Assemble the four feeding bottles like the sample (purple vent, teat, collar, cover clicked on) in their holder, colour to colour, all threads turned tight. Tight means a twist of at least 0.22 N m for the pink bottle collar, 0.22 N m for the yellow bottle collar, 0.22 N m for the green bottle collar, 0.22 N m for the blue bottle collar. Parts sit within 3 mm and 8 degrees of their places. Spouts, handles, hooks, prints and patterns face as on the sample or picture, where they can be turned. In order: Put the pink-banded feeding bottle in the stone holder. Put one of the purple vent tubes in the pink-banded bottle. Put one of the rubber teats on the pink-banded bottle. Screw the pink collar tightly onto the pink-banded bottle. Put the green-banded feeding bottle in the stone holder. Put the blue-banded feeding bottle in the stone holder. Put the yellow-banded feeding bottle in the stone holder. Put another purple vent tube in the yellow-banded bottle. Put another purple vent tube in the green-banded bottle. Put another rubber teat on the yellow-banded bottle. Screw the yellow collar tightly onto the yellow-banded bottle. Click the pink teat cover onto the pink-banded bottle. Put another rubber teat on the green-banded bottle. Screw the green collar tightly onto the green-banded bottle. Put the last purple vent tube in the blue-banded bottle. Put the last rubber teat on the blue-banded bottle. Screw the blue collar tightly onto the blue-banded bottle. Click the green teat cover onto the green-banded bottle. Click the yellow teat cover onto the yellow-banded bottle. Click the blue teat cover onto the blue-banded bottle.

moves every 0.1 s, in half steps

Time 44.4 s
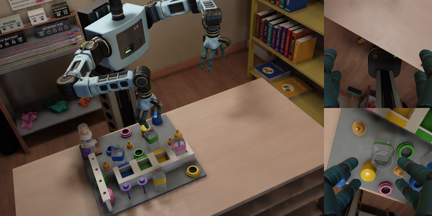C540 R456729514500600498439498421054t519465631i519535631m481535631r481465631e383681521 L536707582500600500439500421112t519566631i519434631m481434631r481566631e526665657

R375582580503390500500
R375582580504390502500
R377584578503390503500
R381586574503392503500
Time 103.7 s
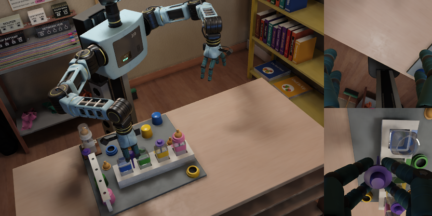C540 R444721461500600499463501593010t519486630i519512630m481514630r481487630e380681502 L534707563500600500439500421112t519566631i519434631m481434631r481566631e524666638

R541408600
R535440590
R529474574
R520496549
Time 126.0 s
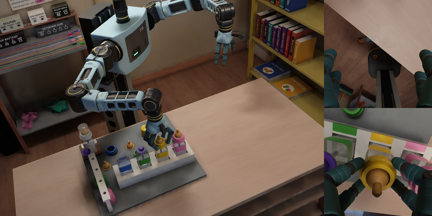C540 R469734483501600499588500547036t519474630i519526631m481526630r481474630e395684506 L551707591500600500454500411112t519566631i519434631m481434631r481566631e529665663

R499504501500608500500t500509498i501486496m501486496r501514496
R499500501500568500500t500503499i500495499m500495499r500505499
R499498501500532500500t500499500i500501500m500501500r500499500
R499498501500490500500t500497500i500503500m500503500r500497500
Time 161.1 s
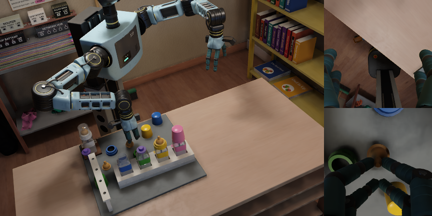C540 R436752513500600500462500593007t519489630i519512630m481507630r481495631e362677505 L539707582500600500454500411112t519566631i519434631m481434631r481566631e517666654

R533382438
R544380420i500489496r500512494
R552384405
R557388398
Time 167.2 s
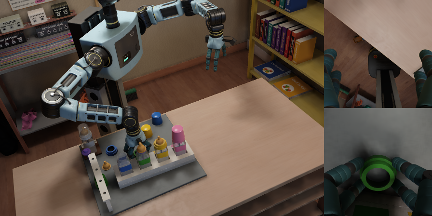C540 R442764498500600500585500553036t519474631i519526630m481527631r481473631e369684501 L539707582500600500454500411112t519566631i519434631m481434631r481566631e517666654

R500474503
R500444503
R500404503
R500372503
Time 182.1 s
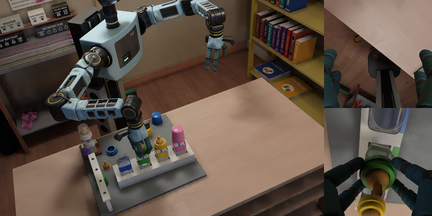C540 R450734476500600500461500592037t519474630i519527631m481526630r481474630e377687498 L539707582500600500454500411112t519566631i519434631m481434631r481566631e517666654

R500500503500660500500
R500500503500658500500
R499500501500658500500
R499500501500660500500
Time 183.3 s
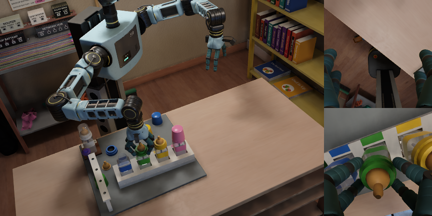C540 R450734476499600500600500503041t519472631i519528631m481528630r481471631e377687498 L539707582500600500454500411112t519566631i519434631m481434631r481566631e517666654

R500498503500410500500
R497498503499378499500
R497498503499356499500t500499500i500502500m500502500
R497498503499348499500t500499500r500499500
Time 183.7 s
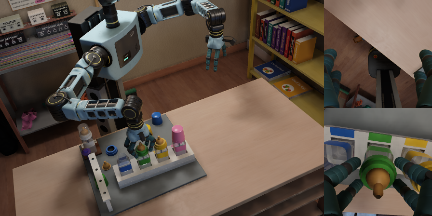C540 R450734476500600500583500556046t519469631i519531631m481531630r481469630e377686498 L539707582500600500454500411112t519566631i519434631m481434631r481566631e517666654

R498498504500344500500m500502500
R500498503500342500500t500499500i500501500
R500498503500342500500m500501501r500499501
R500498503500340500500
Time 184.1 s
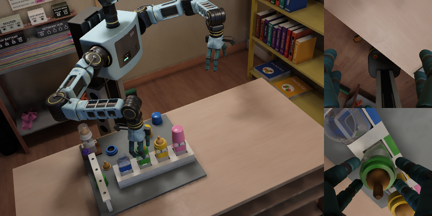C540 R450734476500600500513500599048t519468631i519532631m481532631r481468631e377686498 L539707582500600500454500411112t519566631i519434631m481434631r481566631e517666654

R500498503499340499500
R500498503499342499500
R497498503499342499500
R497498503500342500500
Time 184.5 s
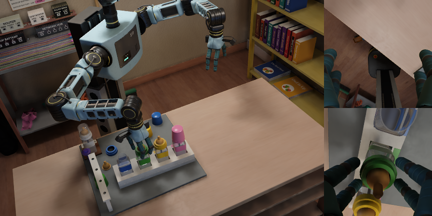C540 R450734476501600500433500574048t519468631i519532631m481533631r481467631e377686498 L539707582500600500454500411112t519566631i519434631m481434631r481566631e517666654

R497498503500342500500
R500498503500344500500
R500498503499364499500
R500498503499390499500t500505501i500495501m500495500r500505500
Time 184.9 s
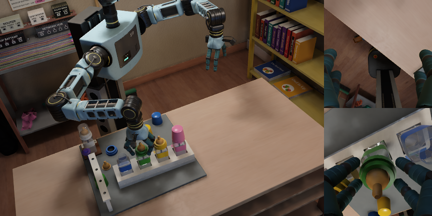C540 R450734476500600501400500500048t519468631i519532631m481533631r481467631e377687498 L539707582500600500454500411112t519566631i519434631m481434631r481566631e517666654

R500498503499428499500
R498498504500466500500i500495500m500495499r500506499
R500500503500510500500t499505500i500495500m500494500r500506500
R500500503500550500500t499501500i500499500m500499500r500502500e501494499 Le499500496
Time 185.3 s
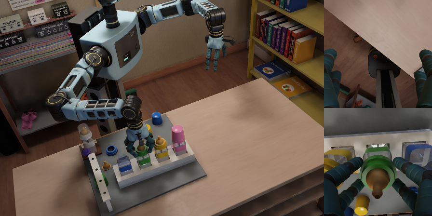C540 R450734476500600500404500473040t519472632i519528631m481529631r481472631e377687498 L539707582500600500454500411112t519566631i519434631m481434631r481566631e517666654

R499500501500588500500t500506498i500492498m500492498r500508498
R497500503500616500500t500510497i500484496m500484496r500515496
R497500503500632500500t500514496i500478493m500478493r500520494
R500500503500638500500
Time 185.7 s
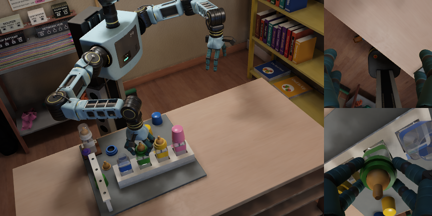C540 R450734476501600500403500526036t519474631i519527631m481528631r481474631e376686498 L539707582500600500454500411112t519566631i519434631m481434631r481566631e517666654

R500500503499642501500
R500500503499642501500
R500500503500644500500m500480494r500519494
R500500503500644500500
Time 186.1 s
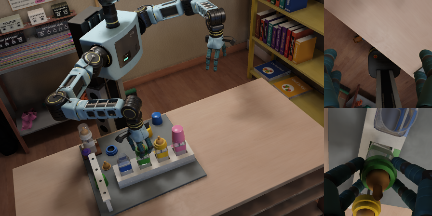C540 R450734476500600500449501586036t519474631i519526631m481527631r481474631e377686498 L539707582500600500454500411112t519566631i519434631m481434631r481566631e517666654

R500500503500644500500
R500500503500644500500
R500500503500642500500
R500500503500642500500
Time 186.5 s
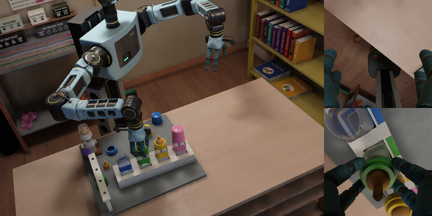C540 R450735476500600499524501597036t519474631i519526631m481527631r481474631e377686498 L539707582500600500454500411112t519566631i519434631m481434631r481566631e517666654

R500500503500642500500
R500500503500640500500
R500500503500618500500
R500500503500592500500
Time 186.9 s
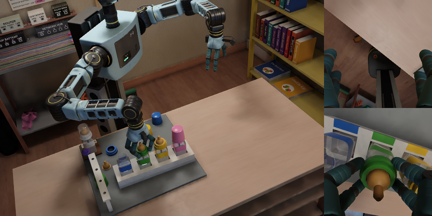C540 R450735476499600499583501555036t519474631i519526631m481527631r481474631e377686498 L539707582500600500454500411112t519566631i519434631m481434631r481566631e517666654

R500498503500556500500
hold
hold
hold
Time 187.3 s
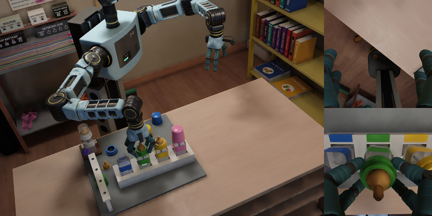C540 R450735476499600500594501534036t519474631i519526631m481527631r481474631e377687498 L539707582500600500454500411112t519566631i519434631m481434631r481566631e517666654

hold
hold
R500498503500510497500
R500498503500518497500
R500498503500518500500
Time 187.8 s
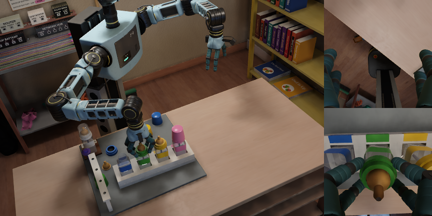C540 R450735476500600500595500531036t519474631i519526631m481527631r481474631e377686498 L539707582500600500454500411112t519566631i519434631m481434631r481566631e517666654

hold
R500498503500508500500
hold
hold
hold
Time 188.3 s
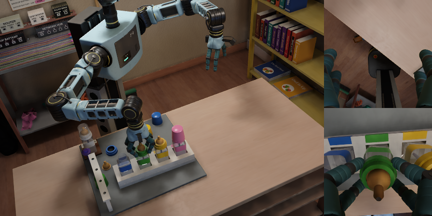C540 R450735476499600500596501528036t518474631i519526631m481527631r481474631e377686498 L539707582500600500454500411112t519566631i519434631m481434631r481566631e517666654

Rt500506499i500490498m500490498r500509498
R500496503t500499500i500499500m500501500r500501500
Rt500498500i500502500m500502500r500498500
R500494503t500496500i500504500m500504500r500496500
Rt500494500i500507500m500506500r500493500
Rt500494500i500507500m500505500r500493500
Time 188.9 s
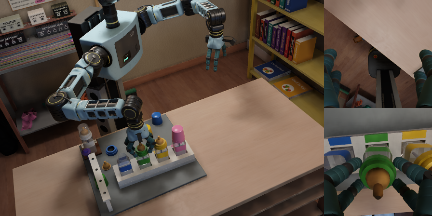C540 R450734476500600500596500527045t518469631i519530631m481531631r481470631e377686498 L539707581500600500454500411112t519566631i519434631m481434631r481566631e517666654

Rt500496500i500505500m500503500
Rt500499500i500502500r500498500
R499498501
hold
R499494501 L501500507
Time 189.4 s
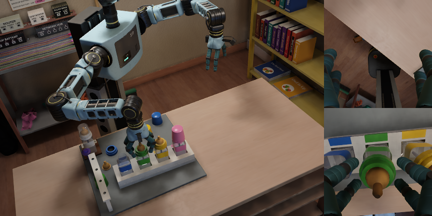C540 R450734476500600500597500526052t518466631i519534631m481533631r481466631e377686498 L539707582500600500454500411112t519566631i519434631m481434631r481566631e517666654

R500478503 L511500528
R500458503 L524498554
R498434504 L539498580
R498420504 L550498600
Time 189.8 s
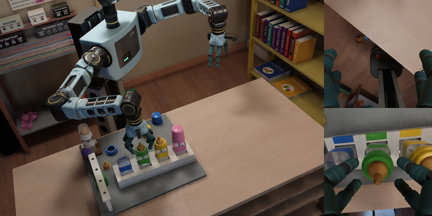C540 R450727476500600500597500526052t518466631i519534631m481533631r481466631e378686498 L544707589500600500454500411112t519566631i519434631m481434631r481566631e518666659

R498416504 L555500609
R498426504 L556500614
R499448501 L556500614
L555498612
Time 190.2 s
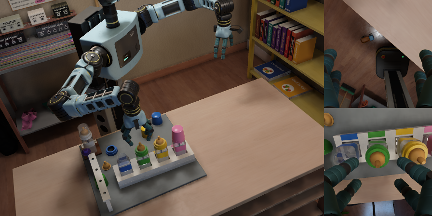C540 R450717476500600500597500526052t518466631i519534631m481533631r481466631e380686497 L553707607500600500454500411112t519566631i519434631m481434631r481566631e519668672

R499488501 L551500605
L543500590
L529500563
hold
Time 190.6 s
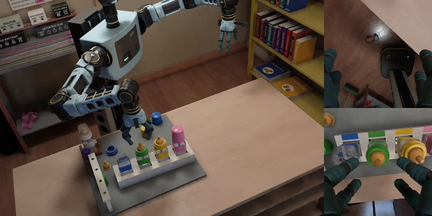C540 R450716476500600500597500526052t518466631i519534631m481533631r481466631e381686497 L559707620500600500454500411112t519566631i519434631m481434631r481566631e518669682

hold
L500498506
hold
hold
B499499500
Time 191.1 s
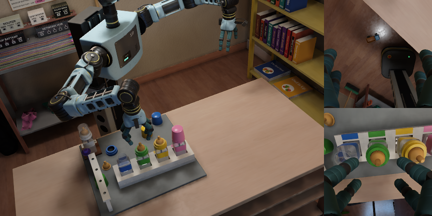C540 R450716476500600500597500526052t518466631i519534631m481533631r481466631e381686497 L560707620500600500454500411112t519566631i519434631m481434631r481566631e518669683

B495495500
R497498503 B487486500
B478475500
B470465500
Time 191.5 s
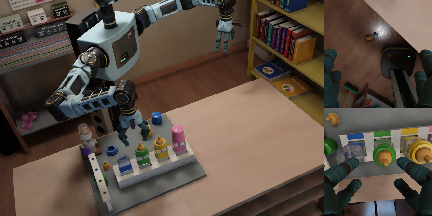C540 R445716475499600499597501526052t518466631i519534631m481533631r481466631e373686494 L554708619499600500454500411112t519566631i519434631m481434631r481566631e511669680

B463458500
B459454500
B459454500
B461456500
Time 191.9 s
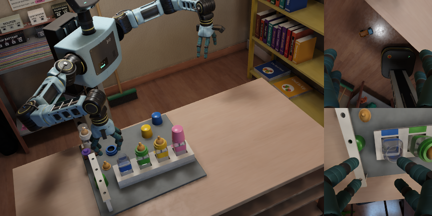C540 R419716465500600500597500526052t518466631i519534631m481533631r481466631e350686485 L529706609500600500454500411112t519566631i519434631m481434631r481566631e487669671

B464459500
B469465500
B477474500
B486485500
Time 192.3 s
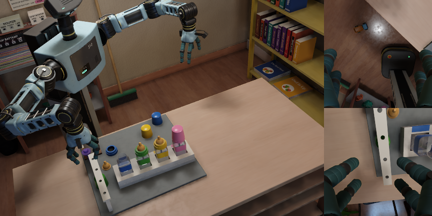C540 R400716457500600500597500526052t518466631i519534631m481533631r481466631e331686478 L509706601500600501454501411112t519566631i519434631m481434631r481566631e469669664

hold
hold
hold
hold
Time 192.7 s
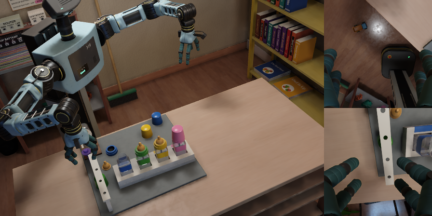C540 R400716458499600500597501526052t518466631i519534631m481533631r481466631e330686477 L510708602500600500454500411112t519566631i519434631m481434631r481566631e467669663

hold
hold
hold
hold
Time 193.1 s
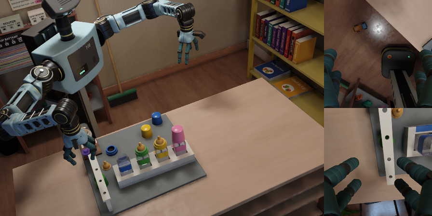C540 R399716457500600500597500526052t518466631i519534631m481533631r481466631e329686478 L508707601500600500454500411112t519566631i519434631m481434631r481566631e467669663

R496494520495470497500t500501500i500499500r500501500
R490488533490440495500
R482484546485414492500
R480484550485404489500
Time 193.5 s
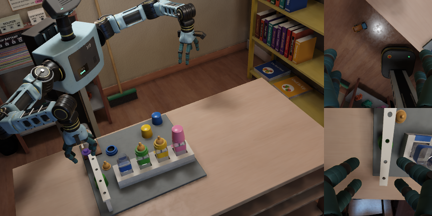C540 R398715461502600496588500548051t518466631i519534631m481533631r481466631e325684479 L509707601500600500454500411112t519566631i519434631m481434631r481566631e467669663

R482484551487402488500
R482484551488402487500
R482484551489400485500
R482486551492400483500
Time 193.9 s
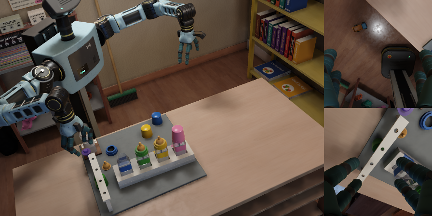C540 R396712468513599492550501586051t518467631i519534631m481534631r481466631e315678483 L509707601500600500454500411112t519566631i519434631m481434631r481566631e467669663

R482490551495400483500
R480494550498400483500e445478538
R482498549500400482500e451488536
R483504547504400480500
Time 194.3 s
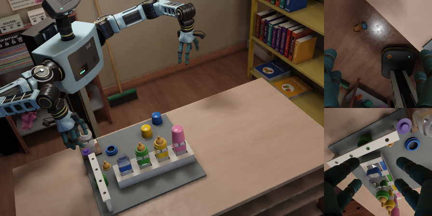C540 R393711476524597500498500600051t518467631i519534631m481534631r481466631e306674489 L509707601500600500454500411112t519566631i519434631m481434631r481566631e467669663

R483512547507400481500
R485520543508400482500
R485528537509400484500
R488536532512400484500
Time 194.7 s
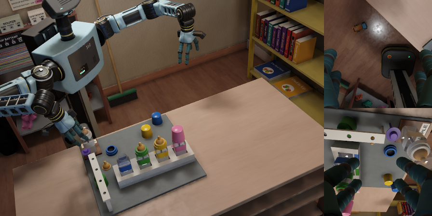C540 R391714483528594518447500585051t518467631i519534631m481534631r481466631e302673493 L508707601500600500454500411112t519566631i519434631m481434631r481566631e467669663

R490542525514400485500
R493546519515400487500
R496548514515400489500
R499550511517400492500
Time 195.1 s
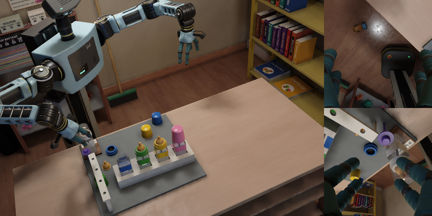C540 R390721487519590539411500545051t518467631i519534631m481534631r481466631e306676489 L509707601500600500454500411112t519566631i519434631m481434631r481566631e467669663

R501552507517400495500
R501554504519400497500
R503554503518400500500
R503550503517406501500
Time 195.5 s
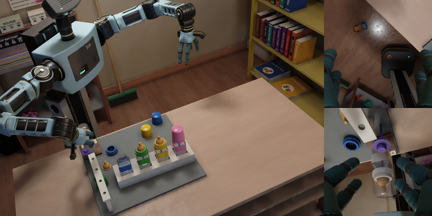C540 R389730488495585553400500491051t518467631i519534631m481534631r481466631e319682481 L509707601500600500454500411112t519566631i519434631m481434631r481566631e467669663

R503536503513432502500
R501520504507460502500
hold
hold
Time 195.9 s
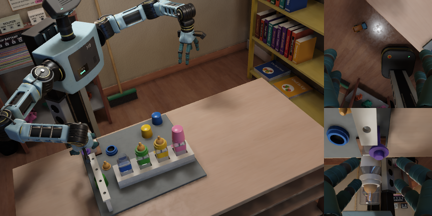C540 R390734488478582554407500462051t518467631i519534631m481534631r481466631e327687478 L509707601500600500454500411112t519566631i519434631m481434631r481566631e467669663

R499498501 L497498503
hold
R498502504
R494518514
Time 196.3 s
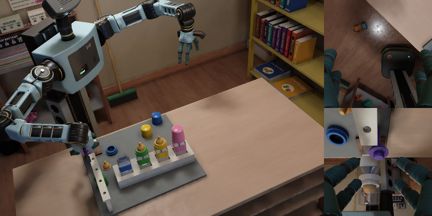C540 R390734488478582553408500462051t518467631i519534631m481534631r481466631e327687478 L509707601500600500454500411112t519566631i519434631m481434631r481566631e467669663

R486536526
R483548534
R484552536
R485544532
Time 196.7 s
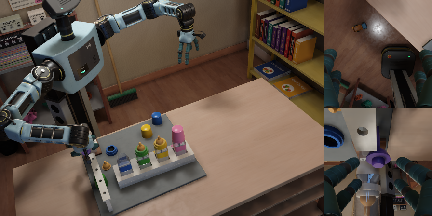C540 R387742493478582553408500462051t518467631i519534631m481534631r481466631e325687479 L508707601500600500454500411112t519566631i519434631m481434631r481566631e467669663

R489534523
R492520515499502499500
R495510510
hold
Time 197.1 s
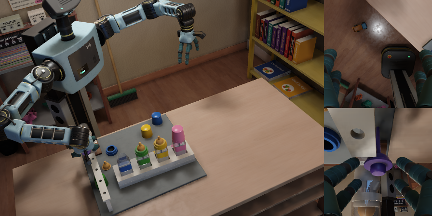C540 R386745495478582553407500462051t518467631i519534631m481534631r481466631e324687479 L509707601500600500454500411112t519566631i519434631m481434631r481566631e467669663

hold
hold
Rt500506500i500494500m500494500r500506500
Rt500512500i500488500m500488500r500512500
Rt500512500i500488500m500488500r500512500
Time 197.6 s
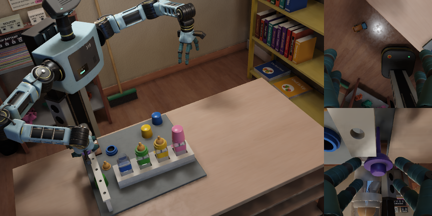C540 R386745495479582553407500463042t518472631i519529631m481530631r481471631e324687479 L509707601500600500454500411112t519566631i519434631m481434631r481566631e467669663

R499500501499500501500t500505500i500495500m500495500r500505500
Rt500502499i500495499m500496499r500505499
Rt500505498i500490497m500492498r500508498
Rt500507498i500488496m500491497r500509497
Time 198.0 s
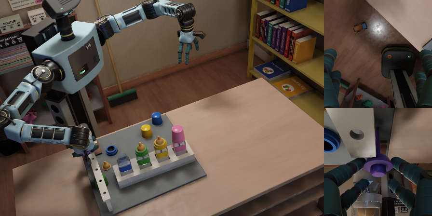C540 R386745495478582553407499463032t518476631i519524631m481521630r481479630e324687479 L509707601500600500454500411112t519566631i519434631m481434631r481566631e467669663

Rt500509498i500487496m500490497r500510497
Rt500509498i500488497m500493498
Ri500488497
Rt500506499i500492498m500502501r500498501
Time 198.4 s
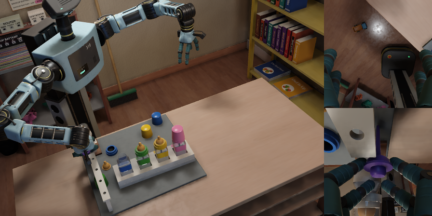C540 R386745495478582553407499463029t518478631i519523631m481512628r481488628e324687479 L509707601500600500454500411112t519566631i519434631m481434631r481566631e467669663

Rt500504500i500494499m500505502r500495502
hold
R499494501t500504499
R499474501500502500500
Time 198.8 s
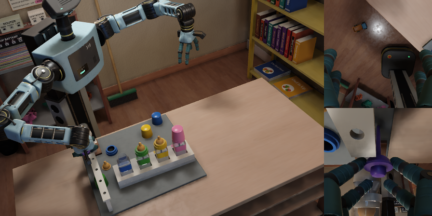C540 R386745495478582553407499463030t518478631i519524631m481516630r481484630e324687479 L509707601500600500454500411112t519566631i519434631m481434631r481566631e467669663

R499446501501506499500
R500412500503514500500
R504382499503522500500
R520366490504528502500t500505499i500491498m500499500r500501500
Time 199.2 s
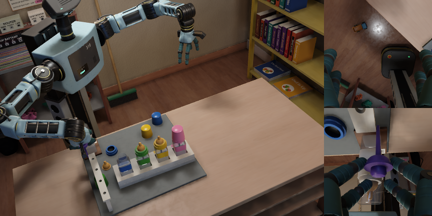C540 R387731495483582555405500470030t518478631i519524631m481517630r481483630e322684480 L508707601500600500454500411112t519566631i519434631m481434631r481566631e467669663

R542362478504532502500t500506498i500490497m500498499r500502499
R574380463504532502500t500507498i500489497m500496499r500504499e566510478
R602406449506532500500i500488497m500496499r500504499e599516473
R624440440506534500500t500508498i500486496m500495498r500505498e622514474
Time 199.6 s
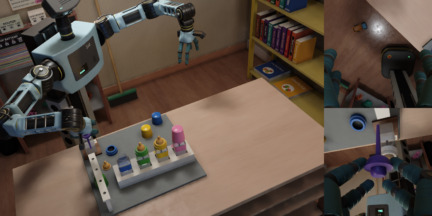C540 R399714488492580559401500487029t518478631i519523631m481514629r481487629e329685478 L508707601500600500454500411112t519566631i519434631m481434631r481566631e467669663

R635466435506534500500e633518483
R640482434503534500500e638510492
R638490435503532500500
R624494443501530499500
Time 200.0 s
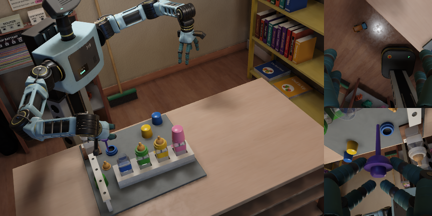C540 R420710477502579562400500504029t518478631i519523631m481511627r481489627e350687476 L509707601500600500454500411112t519566631i519434631m481434631r481566631e467669663

R602498455500526500500
R567500470
R535500485
hold
